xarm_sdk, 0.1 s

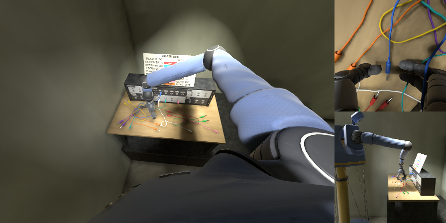R 732 -84 26, 2 -4 -100, 100 -1 2, 40, tips 0 -31 158, 15 30 160, -15 33 160. Head -19 53. Camera 127 -11 858, 57 -20 -80, -32 -95 1
arm.set_servo_cartesian([731.8, -83.6, 25.7, 178.7, 2.0, 89.4])
arm.set_gripper_position(225)
arm.move_thumb(0.0, -31.3, 158.2)
arm.move_index(15.2, 29.5, 160.0)
arm.move_middle(-15.2, 33.5, 160.0)
head.move(-18.9, 53.0)

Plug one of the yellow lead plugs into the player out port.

arm.set_servo_cartesian([762.6, -87.6, 42.2, 179.2, 1.9, 88.5])
arm.set_gripper_position(215)
arm.move_thumb(0.0, -31.2, 158.3)
arm.move_index(15.2, 29.6, 159.9)
arm.move_middle(-15.2, 29.7, 160.1)
head.move(-18.8, 52.9)
